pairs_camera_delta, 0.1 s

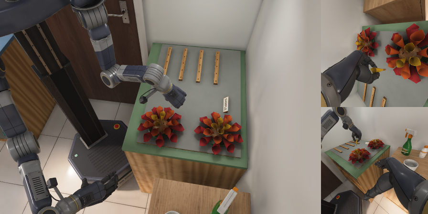R -234 270 909, -1 -17 99, 98 -21 -3, 96, tips 15 -12 123, 21 106 124, 4 106 125, -13 107 122, -28 104 102. L 65 -23 1102, 8 7 99, -74 -66 11, 4, tips 15 -33 124, 16 -58 125, 7 -45 62, -10 -42 56, -22 -42 51. Base. Camera 1066, -5 -56 -83

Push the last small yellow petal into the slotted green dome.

R: position x=+0 y=+0 z=+0 rotation rx=+0.0 ry=+0.0 rz=+0.0 | L: position x=-15 y=+40 z=-17 rotation rx=+1.2 ry=-2.0 rz=-3.1 grip=-4 thumb thumb_x=+1 thumb_y=-8 thumb_z=-2 index index_x=+2 index_y=+8 index_z=-3 middle middle_x=+0 middle_y=+0 middle_z=+0 ring ring_x=-1 ring_y=-1 ring_z=+0 little little_x=+0 little_y=+0 little_z=+0 | base forward=+0 left=+0 turn_left=+0.0
